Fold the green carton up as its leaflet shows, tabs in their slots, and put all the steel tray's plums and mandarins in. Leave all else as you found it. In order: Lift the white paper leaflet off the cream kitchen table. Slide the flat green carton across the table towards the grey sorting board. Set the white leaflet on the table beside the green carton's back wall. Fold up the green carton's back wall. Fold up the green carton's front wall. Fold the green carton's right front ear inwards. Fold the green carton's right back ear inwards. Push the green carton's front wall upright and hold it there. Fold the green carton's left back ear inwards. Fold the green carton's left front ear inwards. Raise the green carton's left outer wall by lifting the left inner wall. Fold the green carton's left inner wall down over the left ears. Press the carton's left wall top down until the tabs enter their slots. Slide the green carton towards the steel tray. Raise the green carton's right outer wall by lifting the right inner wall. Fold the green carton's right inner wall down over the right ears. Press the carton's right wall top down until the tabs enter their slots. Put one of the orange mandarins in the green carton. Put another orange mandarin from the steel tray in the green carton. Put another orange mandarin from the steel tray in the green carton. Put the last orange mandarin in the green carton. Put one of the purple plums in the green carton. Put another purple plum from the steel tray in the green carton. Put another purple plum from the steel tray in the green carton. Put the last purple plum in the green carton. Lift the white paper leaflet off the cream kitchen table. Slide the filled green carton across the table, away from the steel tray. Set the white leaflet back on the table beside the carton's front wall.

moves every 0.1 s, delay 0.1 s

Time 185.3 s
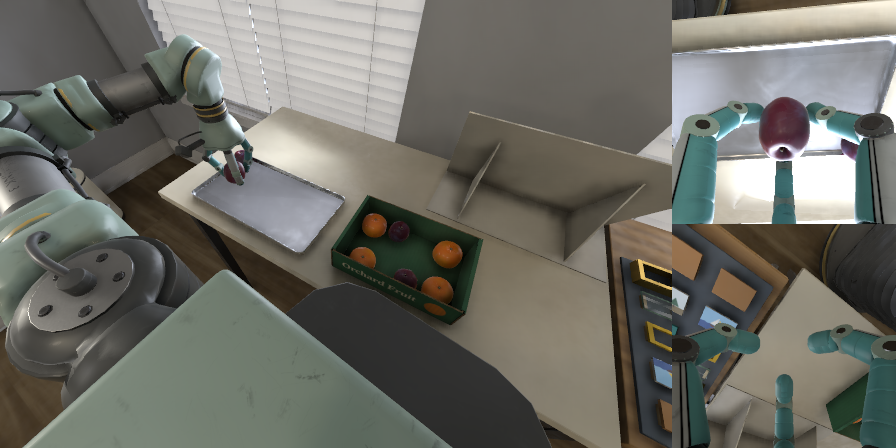C552 R618593256500600500409500542048t500468632i528516633m473516633e635530188 L437602371500600500400500508040t500531646i526485646m480489646e386548322 E536552

L573496466502499492500
L580496461502499491500
Re500500502 L582496460502499490500e530496531
L583495460502499490500
L582495460502499490500
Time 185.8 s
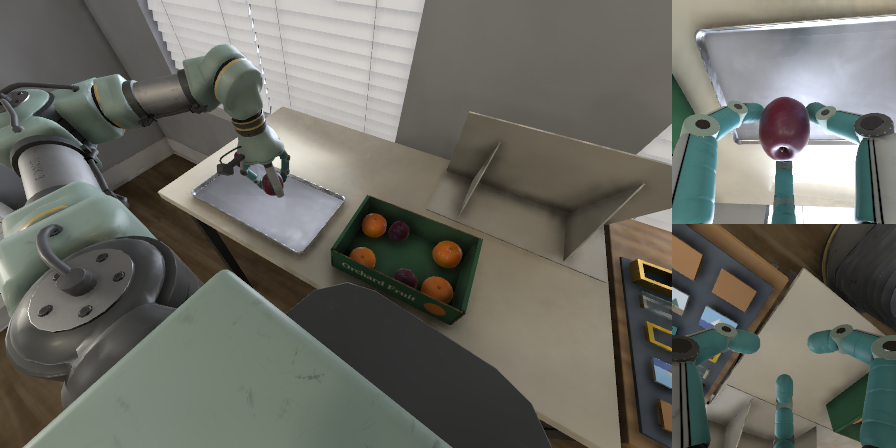C552 R618593256500600500409500542048t500468632i528516633m473516633e635530188 L469600358512599504401512507040t500531646i526485646m480489645e395548333 E536552

L582495460502499490500
L582496460502499489500
L582496460502499489500e566501539
L577496462501499490500i488506496m510504496e567501535
Re500499502 L571496465501499491500e570508530
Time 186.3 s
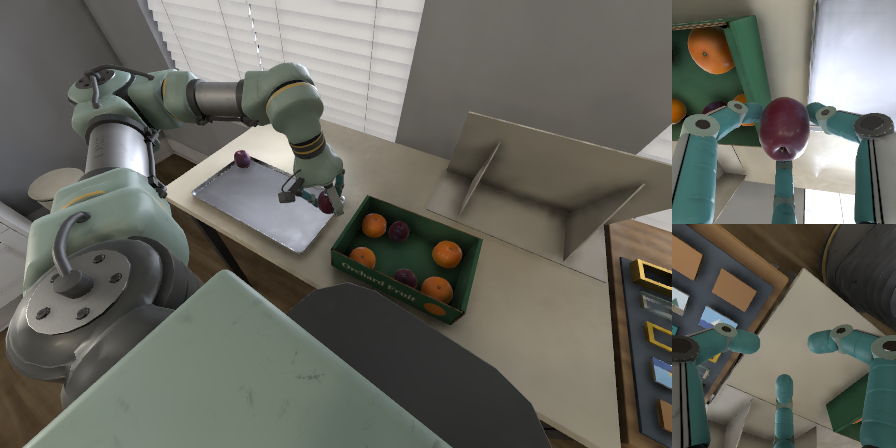C552 R618594256500600500409500542048t500468632i528516633m473516633e635530188 L502600343525597508403524506040t500531646i526485646m480489645e419548349 E536552

L568496467502500491500e577532524
L572496465502499491500e589554519
L574502466502499491500e594565510
L573513469501499491500e587564500
L563530478501499493500e567559491
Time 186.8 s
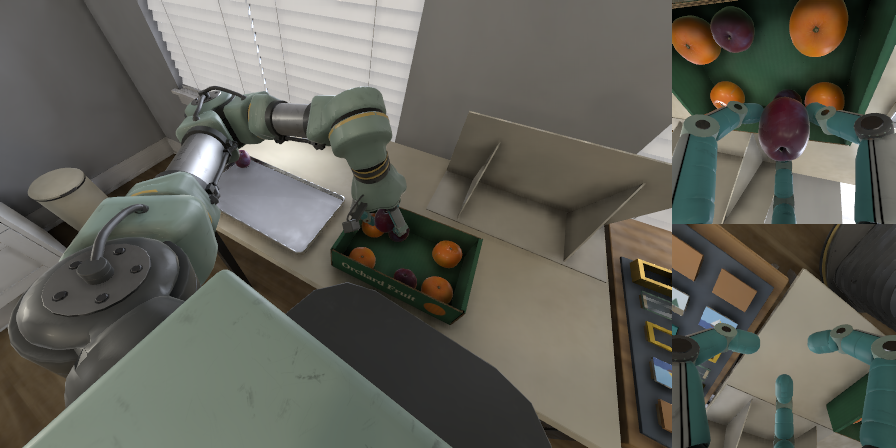C552 R618593256500600500409500542048t500468632i528516633m473516633e635530188 L529599332534593510406534507040t500531646i526485646m480488646e445560357 E536552

L548547489
L534556498
L524556503
L516545504t500496499i493504498m506503498
L509527503t500499500i499500500m501500500
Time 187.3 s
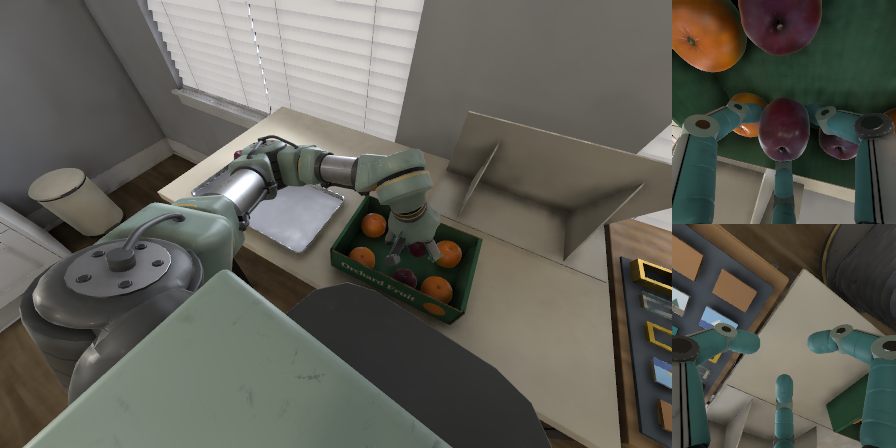C552 R618593256500600500409500542048t500468632i528516633m473516633e635530188 L547618329539592511408538506040t500531646i526485646m480488646e463581353 E536552

L504512502t500501500i501499500m499499500
Lt500503500i502499500m498499500
hold
hold
hold
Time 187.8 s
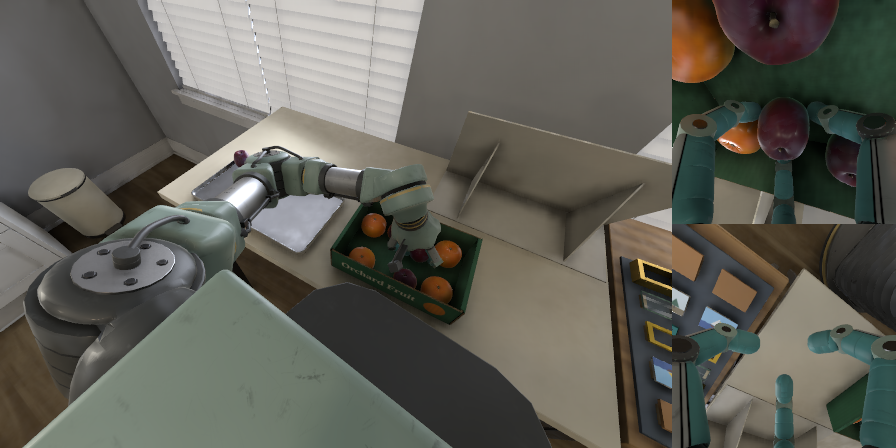C552 R618593256500600500409500542048t500468632i528516633m473516633e635530188 L549623330539591512408538507045t500533646i528483647m478487646e464585351 E536552

Lt500502500
L495491499i500500499
L488474497t500503500
L480453495
L472437495t500500501m498499500
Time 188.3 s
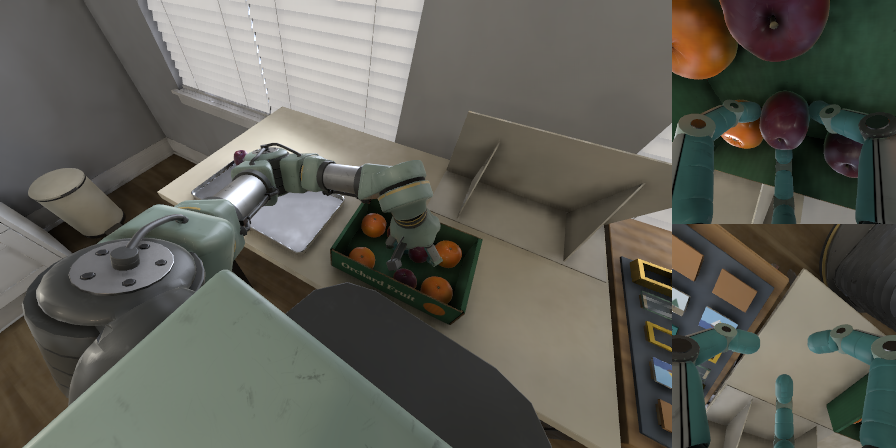C552 R618593256500600500409500542048t500468632i528516633m473516633e635530188 L546617329539591511408538506047t500536646i528483646m478487646e463582352 E536552

L462438503500500501500t500499501i501500501m493496501
L449454519499500503500i502500501
L438473535498500505500t500501500i503499500m493496500
L431487546498501506500t500501500i502499500e420479495
L429494551498501507500t500502500i502499500m497498500
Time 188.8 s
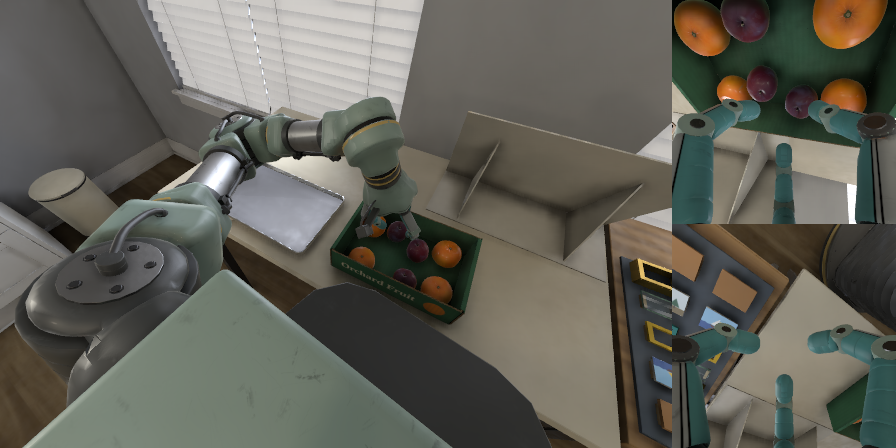C552 R618593256500600500409500542048t500468632i528516633m473516633e635530188 L526600337535593510406535506054t500536646i531482646m470483646e444569355 E536552

L429498553498501507500m498499500
L429499554498501508500t500502500i502499500m498499500
L429500554498501508500
L429499554499500507500t500502500i502499500m498499500
L429499554499500507500
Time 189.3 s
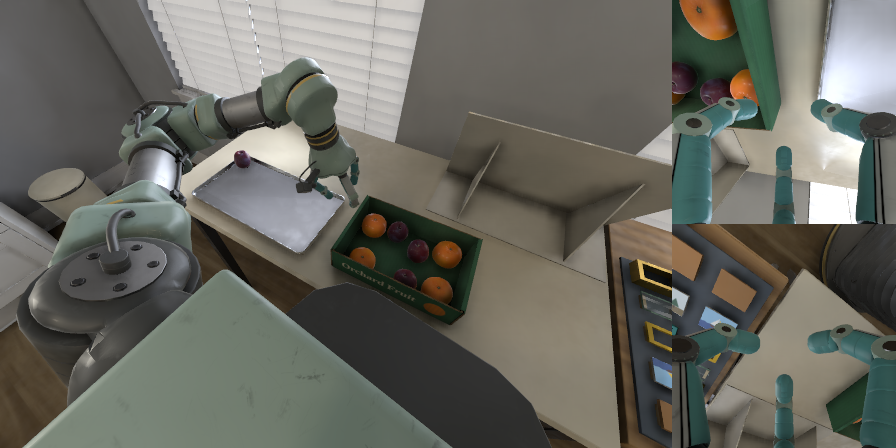C552 R618593256500600500409500542048t500468632i528516633m473516633e635530188 L498600358526596507403525507059t500538646i533481646m468481646e415562347 E536552

L429499554499500507500t500502500i502499500m498499500
L429500554498501508500
L429500553498501508500t500502500i502499500m498499500
L430500554499501508500
L429499553499501508500t500502500i502499500m498499500
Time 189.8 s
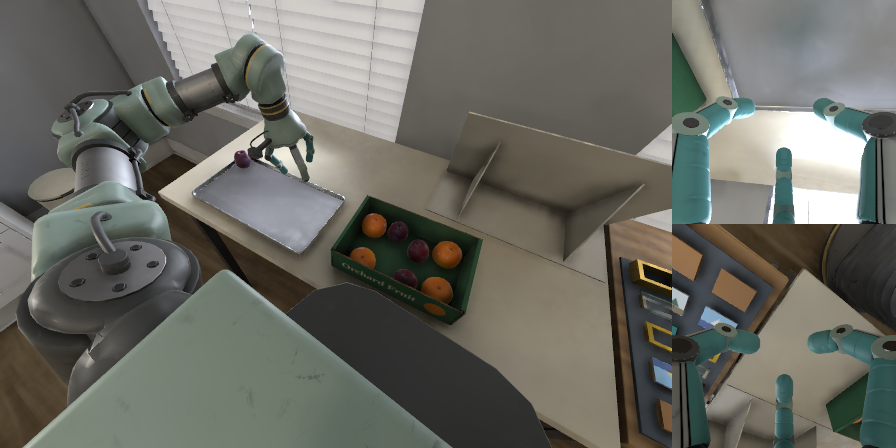C552 R618593256500600500409500542048t500468632i528516633m473516633e635530188 L469601380516599504401516507064t500540646i535480646m465480646e402555339 E536552

L430499553499501508500
L429499553499501508500t500502500i502499500m498499500
L430500553499501508500
L431500552499501507500t500502500i502499500m498499500
L433500551499501507500
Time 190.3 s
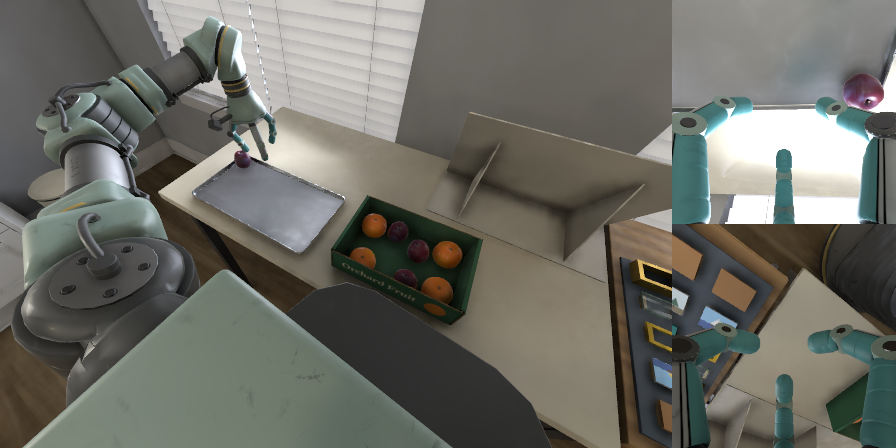C552 R618593256500600500409500542048t500468632i528516633m473516633e635530188 L443601399507600501401507508068t500542646i537479646m464479646e402553339 E536552

L441499545499501507500
L460499530
L480498515
hold
hold
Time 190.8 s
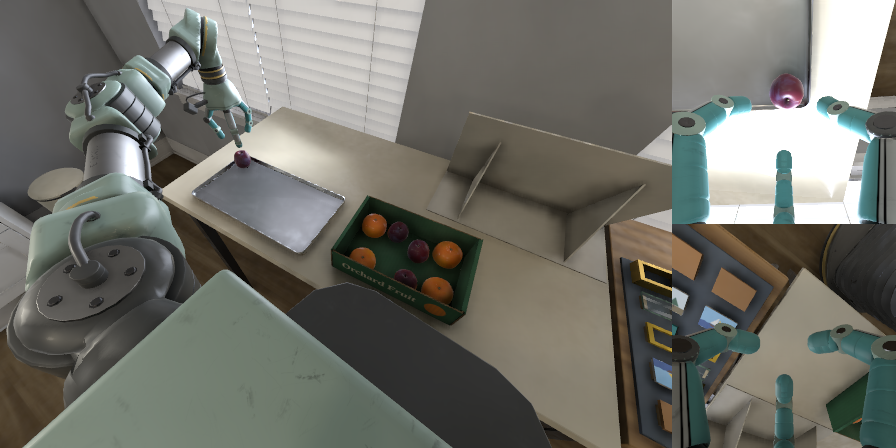C552 R618593256500600500409500542048t500468632i528516633m473516633e635530187 L425601413501600499400501508071t500543646i538478646m463478646e410551344 E536552

hold
L500517498
L499536498
L498548498
L498549498t500497500i498501500m502501500
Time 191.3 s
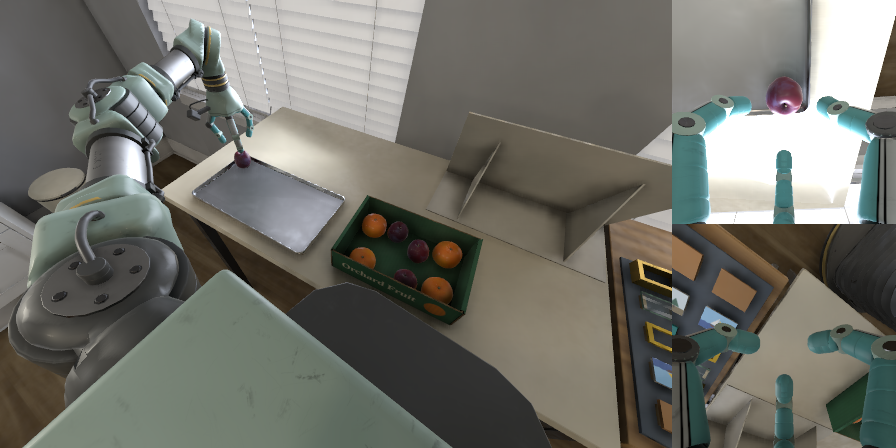C552 R618593256500600500409500542048t500468632i528516633m473516633e635530188 L424610413500600500400500509071t500543646i538478646m463478646e410555344 E536552

L499543498i496502500m504502500
L500535498i497501500m503501500
L501522499t500495500i496502500m504502500
L501511499i496502500m504502500
Lt500495500i496503500m504503500
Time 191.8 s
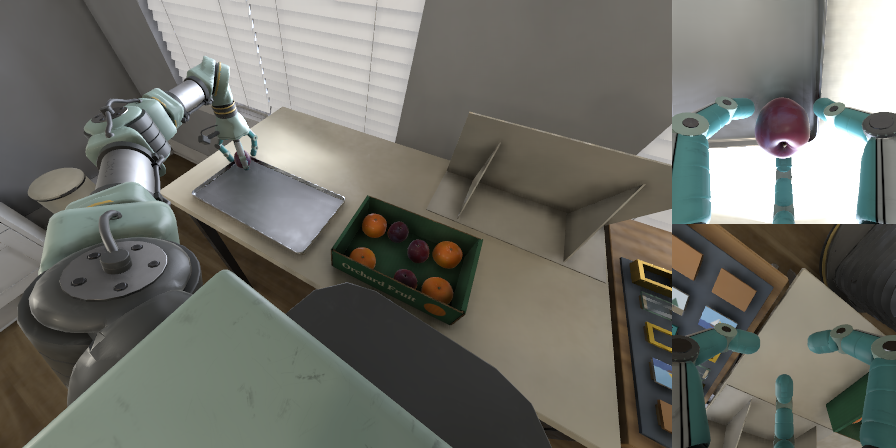C552 R618593256500600500409500542048t500468632i528516633m473516633e635530188 L424623413500600500400500508063t500539646i534480646m466480646e410560343 E536552

Li496502500m504503500
Lt500495500i496502500m504503500
Li496502500m499500500
Li496502500
Lt500495500i496503500
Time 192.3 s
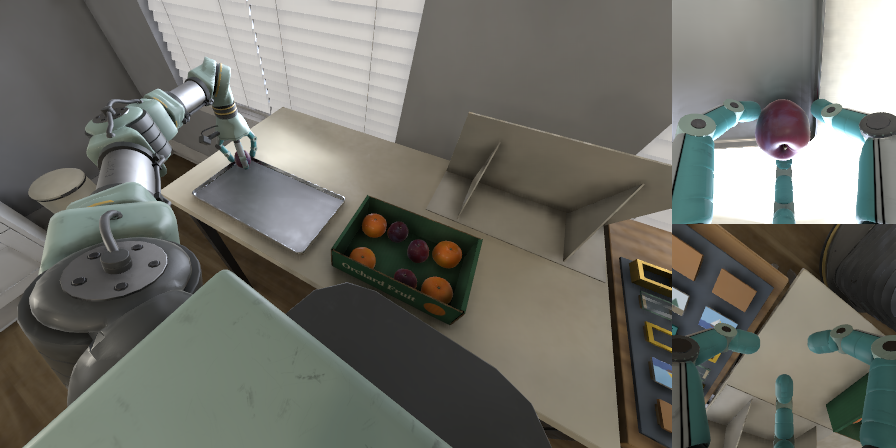C552 R618593256500600500409500542048t500468632i528516633m473516633e635530188 L423623413499600501400499508055t500537646i528484646m468482647e410561344 E536552

Li496503500m500499500
Lt500495500i496503500m501500500
Lt500495500i496502500
Lt500495500i496502500
Lt500499500i496502500
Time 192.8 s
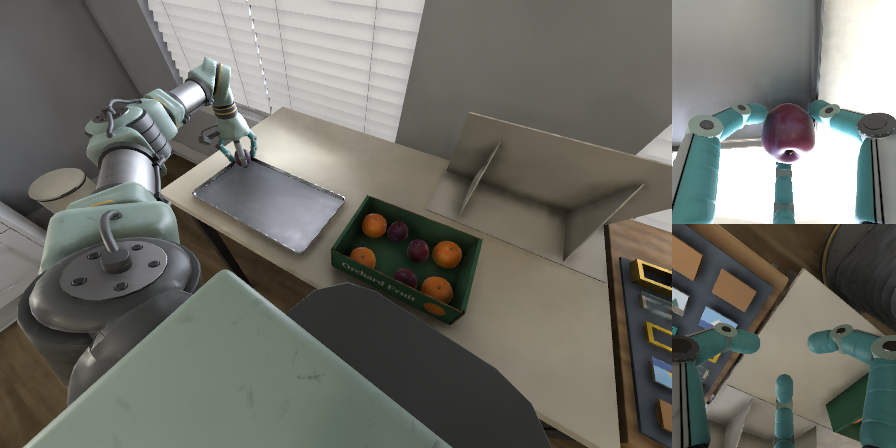C552 R618593256500600500409500542048t500468632i528516633m473516633e635530188 L423623413499600501400499508049t500535647i523487646m468482647e410561344 E536552

Li496502500
Li496502500
Li496502500
Lt500499500i496503500
Li496503500
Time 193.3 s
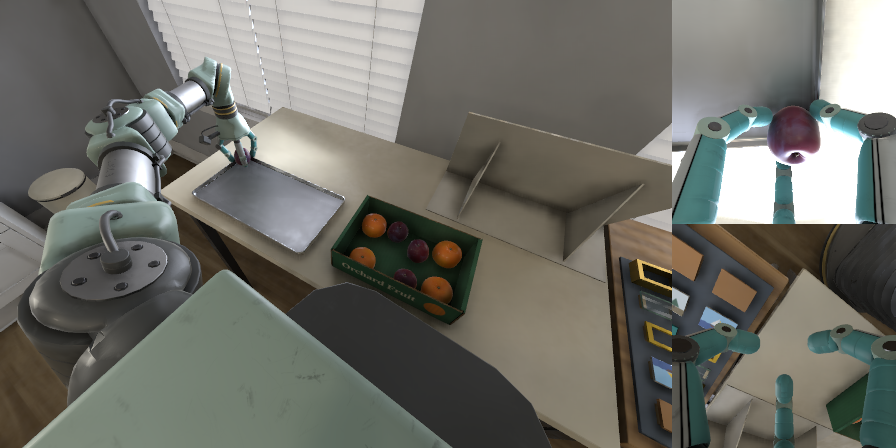C552 R618593256500600500409500542048t500468632i528516633m473516633e635530188 L423623413499600501400499508046t500536647i517490647m469482647e410561344 E536552

Li496503500
Lt500499500i495503500
Li498501499m501501500
Lt500495499i494503497m506504499
Lt500491498i490505494m511507497
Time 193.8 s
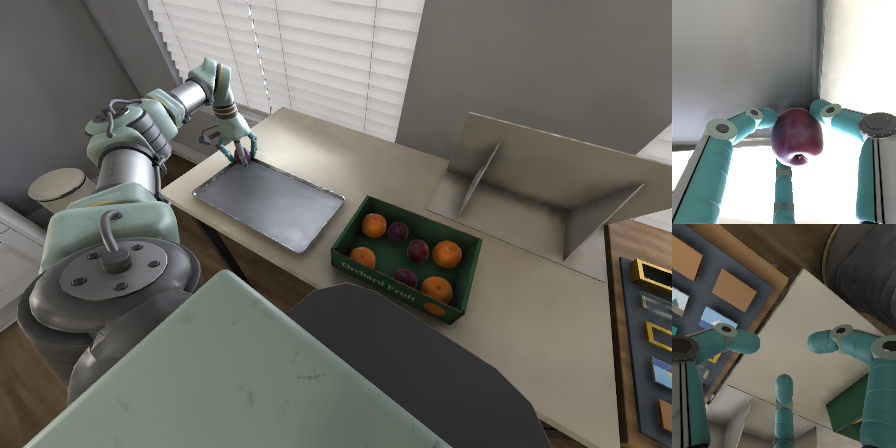C552 R618593256500600500409500542048t500468632i528516633m473516633e635530188 L424623413499600500400499508043t500537646i514492647m469482647e410561344 E536552

Lt500489497i488507493m513508495
hold
L500499498i492506495m513507496
L499483498m512505497
L499463498
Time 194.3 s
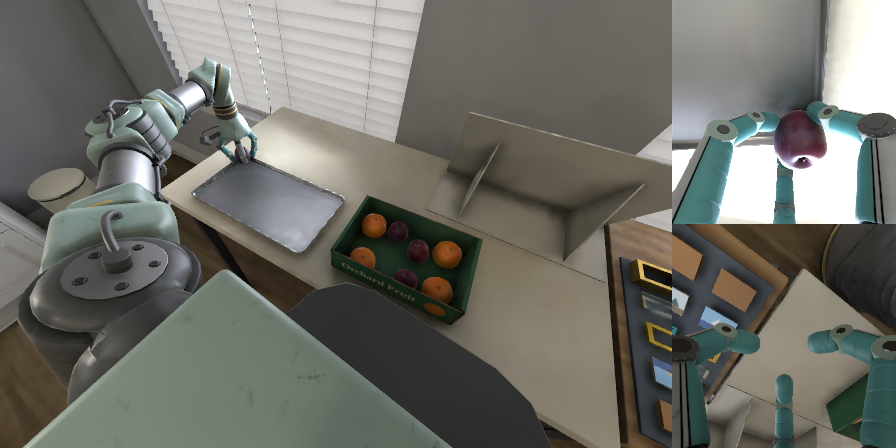C552 R618593256500600500409500542048t500468632i528516633m473516633e635530188 L424623413500600500400500508037t500533645i510493645m470484646e410561344 E536552

L499441498
L500432498
L500446498
L500468498t500492498i494504497m507506497
hold
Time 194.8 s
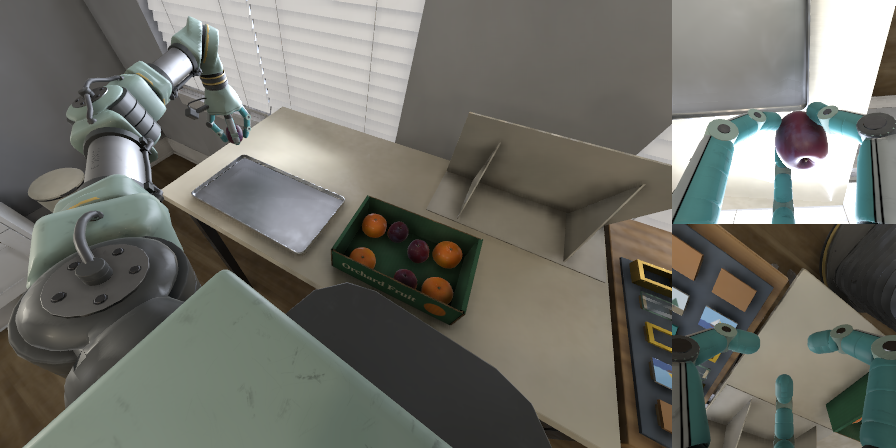C552 R618593256500600500409500542048t500468632i528516633m473516633e635530188 L424603413500600500400500509034t500533645i510494644m474483646e409553344 E536552

hold
hold
hold
Lm507507497
hold
L501497498
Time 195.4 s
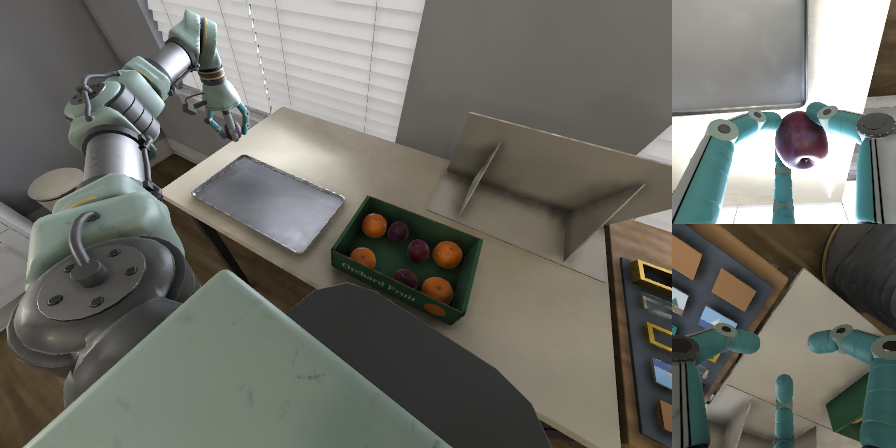C552 R618593256500600500409500542048t500468632i528516633m473516633e635530188 L424602413500600500400500509034t500533646i510494644m474484645e410552344 E536552

hold
hold
hold
L520498483500503500500
L540497467500506500500
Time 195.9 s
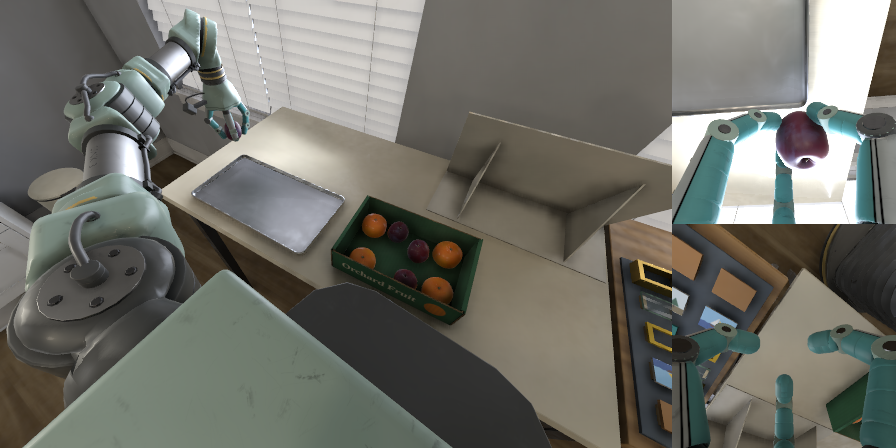C552 R618593256500600500409500542048t500468632i528516633m473516633e635530188 L424601412500600500400500509034t500533646i510495644m473484645e410551344 E536552

L558496452500509500500i495504497m507507497
L564496445500511500500
L567496443500511500500
L568496442500512500500
L568496443500511500500
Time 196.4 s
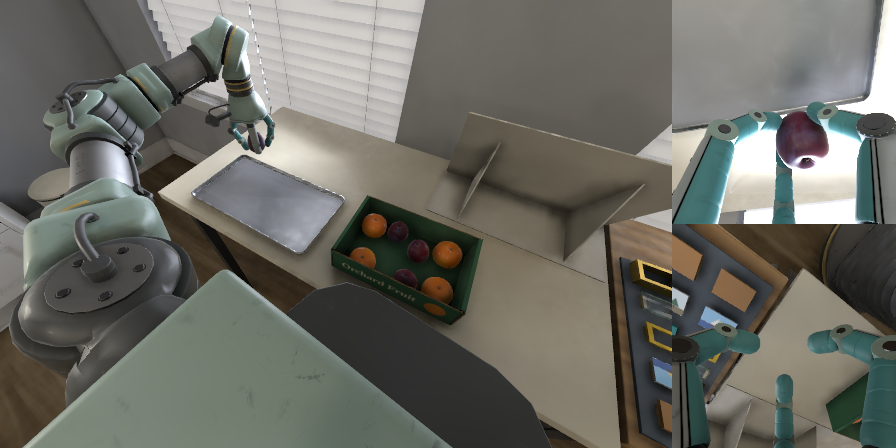C552 R618593256500600500409500542048t500468632i528516633m473516633e635530188 L450601393500600501403499523034t500533646i510495644m473485645e404553340 E536552

L568496443499512499500i496504498m507507497
L568496443499511499500e525505516
L567496443499511499500e532505519
L567496444500511500500e539504522
L566496444500512500500e546508523
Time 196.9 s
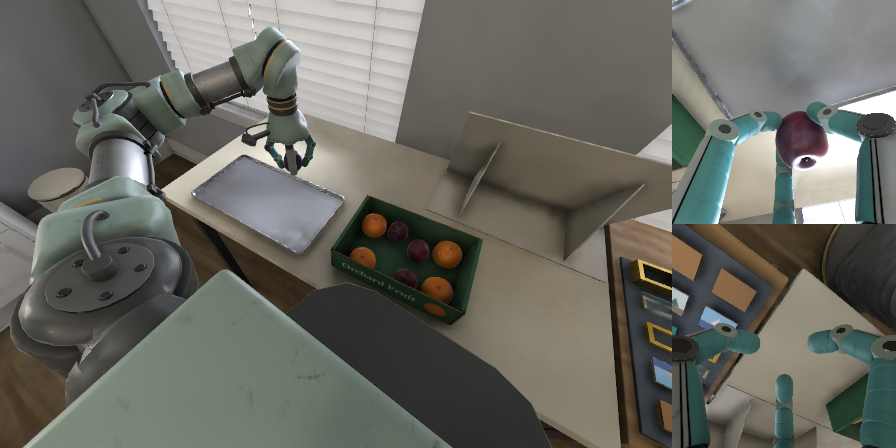C552 R618593256500600500409500542048t500468632i528516633m473516633e635530188 L477600371500600500407500537034t500533646i510495645m473485645e413555346 E536552

L567496444500512500500e554509524
L566496444499512500500e561509523
L567497444499511499500e570509521
L566497444499511499500e574506518
L566496444500511500500e581507514
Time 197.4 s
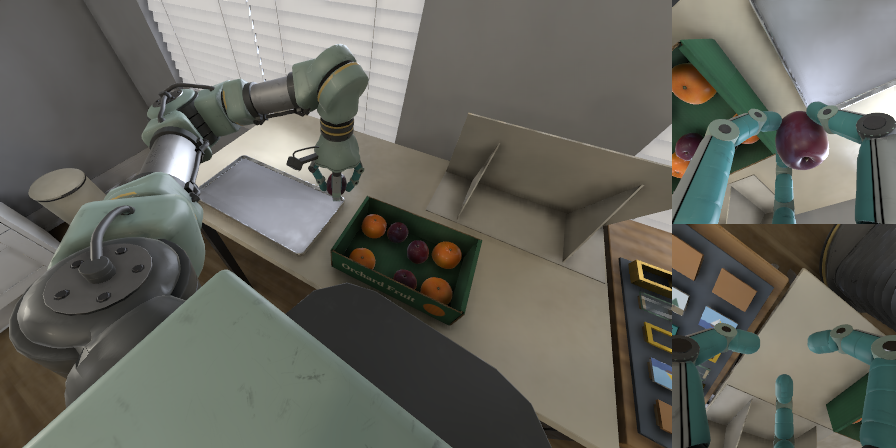C552 R618594256500600500409500542048t500468632i528516633m473516633e635530188 L502599351500600500414500551034t500533646i510495645m473485645e431558354 E536552

L565497445500511500500t500491497i496504498m506508497e582500509
L560506449500510500500e577502503
L553520455500509499500
L536539469
L519554482499504499500
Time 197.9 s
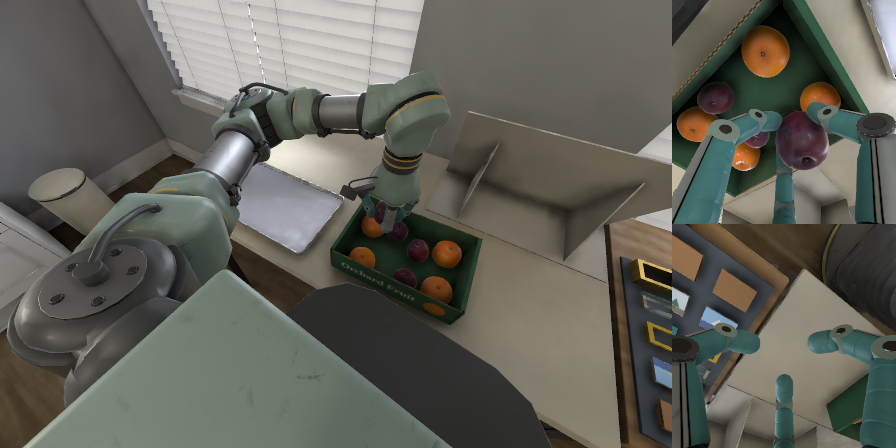C552 R618593256500600500409500542048t500468632i528516633m473516633e634530188 L528604330499600501422499563034t500533646i510495645m473485645e465561357 E536552

L506558493
L500552498t500493498i498503498m505506498
L499535499t500497499i499501499m502502499
L499518500t500501500i501500500m499500500
Lt500502500i502499500m498499500
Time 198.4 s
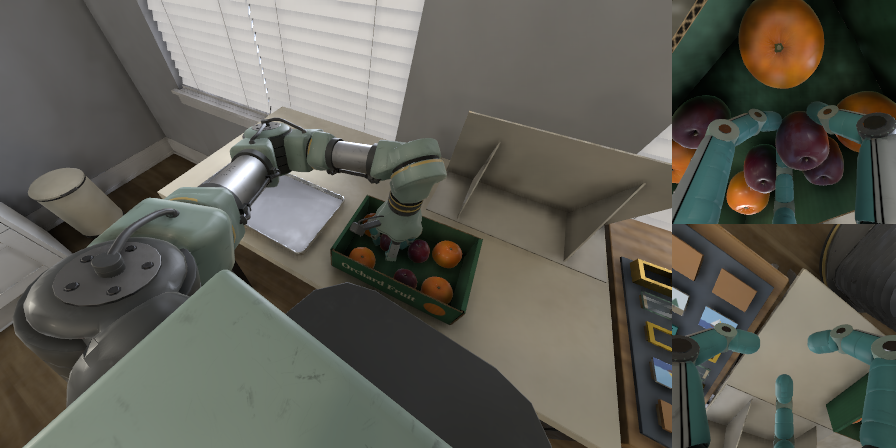C552 R618593256500600500409500542048t500468632i528516633m473516633e635530188 L530622328500600500423500564035t500534646i510495645m472485646e466573355 E536552

Lt500503500i503498500m497499500
Lt500503500i503498500m497499500
L498499500m498499500
Lt500501500
L498497499t500498500
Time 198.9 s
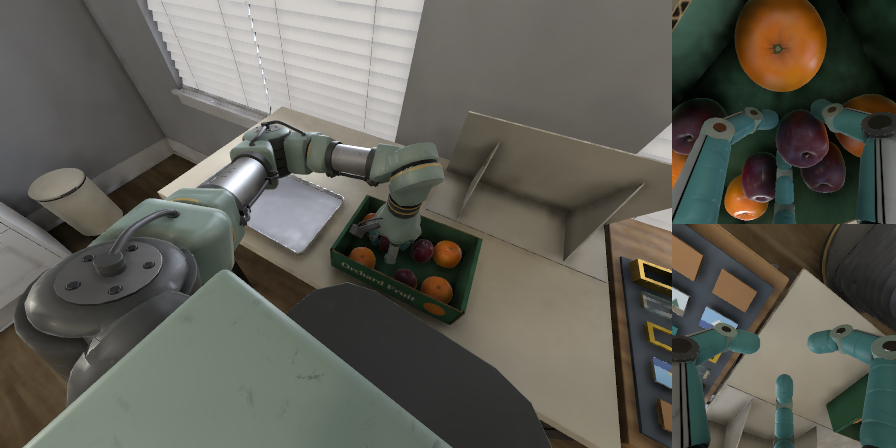C552 R618593256500600500409500542048t500468632i528516633m473516633e635530188 L530622329500600500423500564043t500538646i514493645m469483646e465574355 E536552

L499481499t500496500
L499460500t500495500
L496440503t500497500i502499500
L490430507i503498500
L474438520t500501500i511493501m501500500
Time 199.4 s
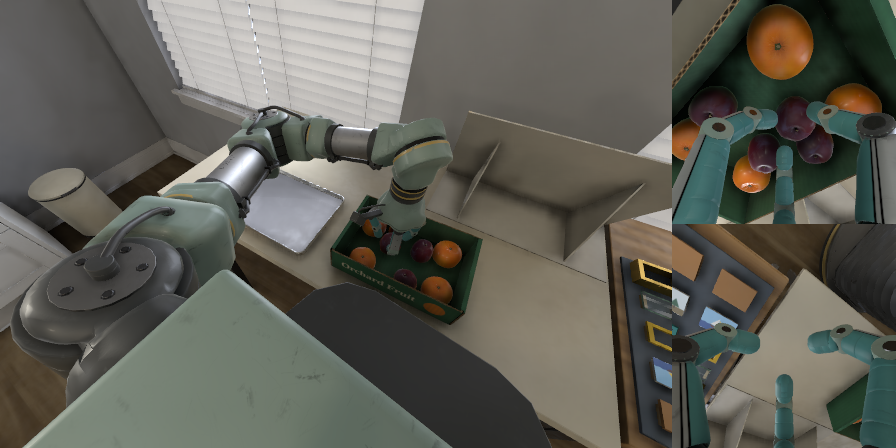C552 R618593256500600500409500542048t500468632i528516633m473516633e635530188 L529607330500600500423500564041t500533646i515492645m468483646e466564357 E536552

L456452535i514491502m502501501
L442467547t500501501m502500501
L434474553t500501501i508496501
L433478555
L435479553i502499500
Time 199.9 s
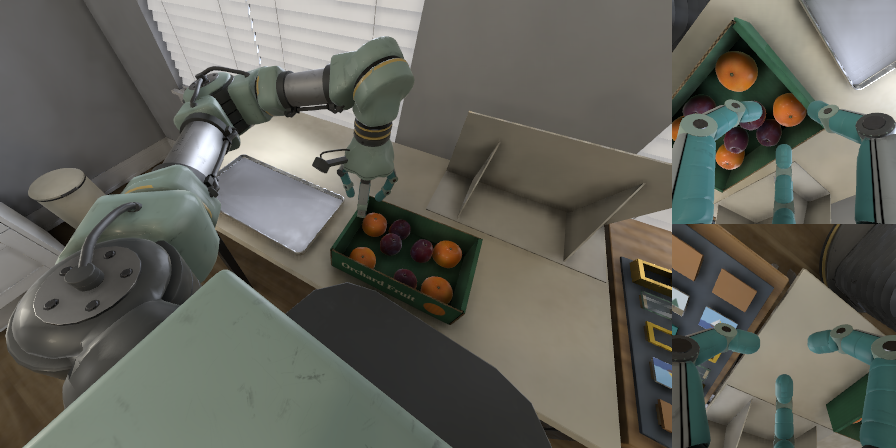C552 R618593256500600500409500542048t500468632i528516633m473516633e635530188 L511593344500600500423500564052t500534647i529483647m470483647e447553357 E536552

L451485539
L471491522
hold
hold
hold
